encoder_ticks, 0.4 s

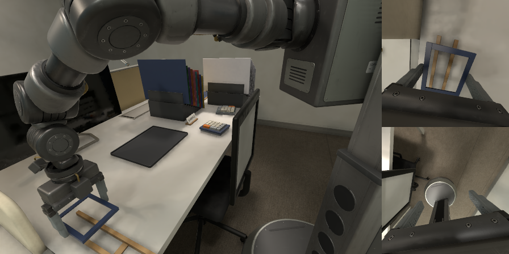R joints 124 25 -103 141 -67 21 -153, 351 -163 1034, 0 0 -100, 0 -100 0, 110. L joints 79 132 -120 83 -52 12 -79, -89 746 807, 0 0 -100, 84 -54 0, 99. Torso joints 710. Camera -436 486 1184, 90 -4 -43, -7 -100 -6
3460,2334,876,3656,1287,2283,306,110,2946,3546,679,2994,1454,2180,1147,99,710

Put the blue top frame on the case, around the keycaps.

3464,2336,877,3654,1287,2289,303,110,2939,3567,762,3250,1392,2041,1355,91,708
